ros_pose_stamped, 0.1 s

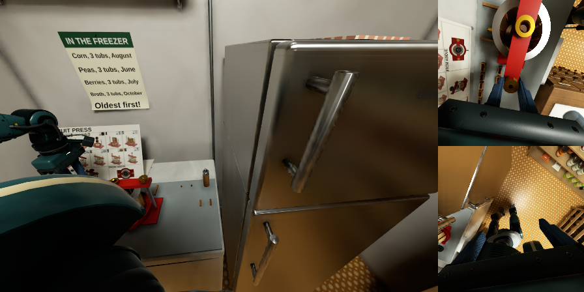R 282 -176 516, 0 1 -100, -9 -100 -1, 110. L 126 633 224, 0 0 -100, -77 -64 0, 29. Base. Head 34 34. Camera 103 50 587, 69 47 -55, 56 -83 0
right_pose: {position: {x: 0.2822, y: -0.1764, z: 0.5158}, orientation: {x: -0.999, y: 0.047, z: 0.001, w: 0.003}}
right_gripper: {position: 0.1100}
left_pose: {position: {x: 0.1260, y: 0.6327, z: 0.2236}, orientation: {x: -0.905, y: 0.426, z: -0.001, w: 0.000}}
left_gripper: {position: 0.0288}
base: {forward: 0.0000, left: 0.0000, turn_left: 0.000}
head: {pan: 0.595, tilt: 0.586}

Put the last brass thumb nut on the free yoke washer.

left_pose: {position: {x: 0.1260, y: 0.6327, z: 0.2166}, orientation: {x: -0.905, y: 0.426, z: -0.001, w: 0.000}}
left_gripper: {position: 0.0002}
base: {forward: 0.0001, left: -0.0001, turn_left: 0.000}
head: {pan: 0.593, tilt: 0.586}
